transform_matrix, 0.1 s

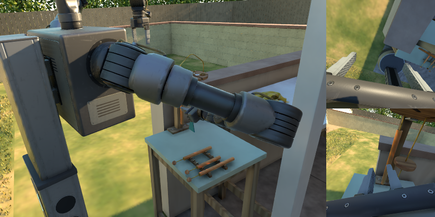R 468 -60 217, 18 97 -18, 91 -9 41, 29. L 530 345 470, 0 0 -100, 0 -100 0, 110. Base. Camera -205 -739 631, 57 72 -40, 77 -64 -5
right matrix: -0.377 0.909 0.175 0.468 0.236 -0.088 0.968 -0.060 0.896 0.406 -0.181 0.217; gripper: 0.029
left matrix: 1.000 0.000 -0.001 0.530 0.000 -1.000 -0.001 0.345 -0.001 0.001 -1.000 0.470; gripper: 0.110
base: 0.000 0.000 0.000

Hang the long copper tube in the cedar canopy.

right matrix: -0.463 0.880 0.107 0.458 0.312 0.049 0.949 -0.078 0.830 0.473 -0.297 0.202
left matrix: 1.000 0.000 0.000 0.530 0.000 -1.000 -0.001 0.346 0.000 0.001 -1.000 0.470
